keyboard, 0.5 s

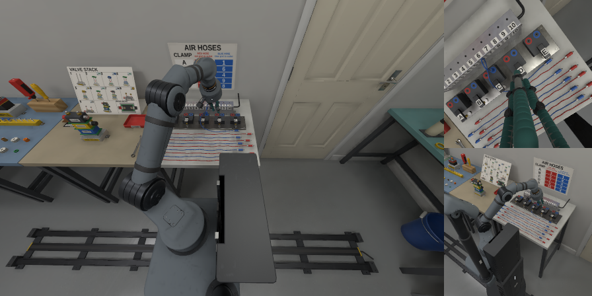R -32 536 706, 11 92 38, 99 -14 4, 22. Base. Head -89 52. Camera 1543, 0 79 62, 100 0 0

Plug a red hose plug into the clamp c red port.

> d62 f18 s26 k20 q20 l20
